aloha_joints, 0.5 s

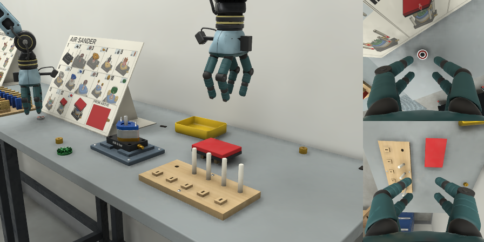R joints 86 62 -109 111 -100 70 -131, 423 -261 1069, 0 0 -100, 100 5 0, 44, tips 18 -30 131, 19 30 131, -19 31 131, -19 -31 131. L joints 74 84 -128 99 -105 37 -96, 291 461 923, 0 0 -100, -49 -87 0, 38, tips 18 27 131, 19 -27 131, -19 -27 131, -19 27 131. Torso joints 932. Base. Camera -238 -785 1258, 67 68 -29, 71 -70 -1
[1.287, 1.469, -2.231, 1.734, -1.841, 0.651, -1.673, 0.34, 0.018, 0.027, 0.131, 0.019, -0.027, 0.131, -0.019, -0.027, 0.131, -0.019, 0.027, 0.131, 1.496, 1.078, -1.896, 1.933, -1.751, 1.218, -2.295, 0.40, 0.018, -0.030, 0.131, 0.019, 0.030, 0.131, -0.019, 0.031, 0.131, -0.019, -0.031, 0.131, 0.932, 0.000, 0.000, 0.000]

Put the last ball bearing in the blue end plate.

[1.125, 1.385, -2.130, 1.636, -1.823, 0.593, -1.671, 0.34, 0.019, 0.027, 0.131, 0.019, -0.027, 0.131, -0.019, -0.027, 0.131, -0.019, 0.027, 0.131, 1.497, 1.080, -1.896, 1.936, -1.750, 1.219, -2.294, 0.40, 0.019, -0.031, 0.131, 0.019, 0.031, 0.131, -0.019, 0.031, 0.131, -0.019, -0.031, 0.131, 0.932, 0.000, 0.000, 0.000]
